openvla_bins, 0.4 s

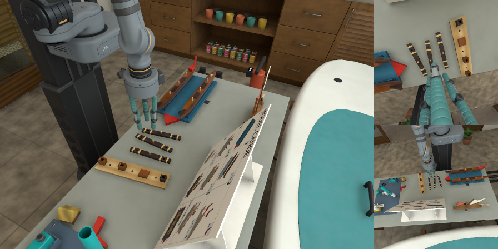R -139 -6 832, -3 72 69, 10 69 -71, 38. Base. Camera 685, 2 -73 -68

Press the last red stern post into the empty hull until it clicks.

104 184 86 128 141 141 76 128 128 128
